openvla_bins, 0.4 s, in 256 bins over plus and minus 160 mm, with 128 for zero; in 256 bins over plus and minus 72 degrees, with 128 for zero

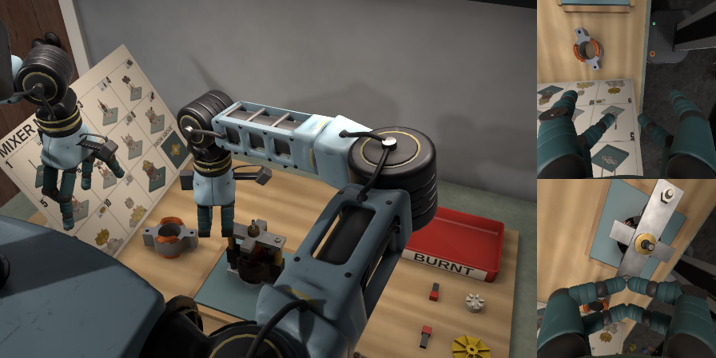R -84 83 895, 2 77 64, 2 64 -77, 0, tips 19 -8 109, 19 9 108, -19 6 107, -19 -6 108. L -307 26 870, 2 77 63, -39 59 -71, 112, tips 19 64 132, 19 -71 129, -19 -24 131, -19 24 131. Base. Camera 780, -1 -77 -64

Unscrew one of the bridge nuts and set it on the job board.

129 130 125 128 111 115 0 128 130 127 128 126 126 128 126 127 128 130 126 128 128 128 128 128 128 255 128 128 128 128 128 128 128 128 128 128 128 128 128 128 128
